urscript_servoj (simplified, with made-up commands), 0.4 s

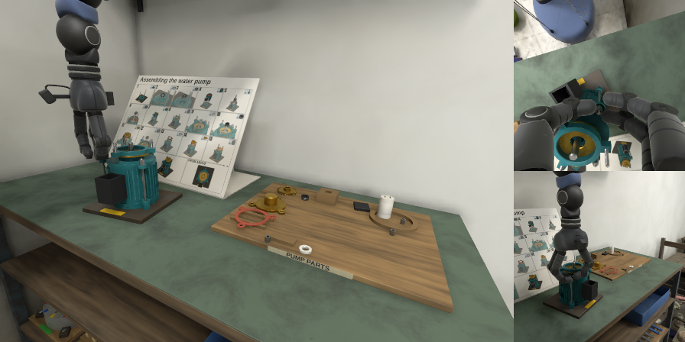R joints 90 19 -114 108 -67 -8 121, 639 1 129, 0 0 -100, 55 83 0, 9, tips 0 -16 159, 15 15 160, -15 15 160. Torso joints 888. Base. Camera 141 -498 303, 93 20 -30, 22 -97 4
servoj([1.5696, 0.3358, -1.9869, 1.8888, -1.1776, -0.1337, 2.1162])
rq_move(240)
set_thumb([0.000, -0.016, 0.159])
set_index([0.015, 0.015, 0.160])
set_middle([-0.015, 0.015, 0.160])
set_torso([0.888])
set_base([0.000, 0.000, 0.0000])

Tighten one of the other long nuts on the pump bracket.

servoj([1.5681, 0.3357, -1.9872, 1.8862, -1.1769, -0.1340, 2.1156])
rq_move(255)
set_thumb([0.000, -0.011, 0.159])
set_index([0.015, 0.010, 0.160])
set_middle([-0.015, 0.010, 0.160])
set_base([0.000, 0.000, 0.0003])
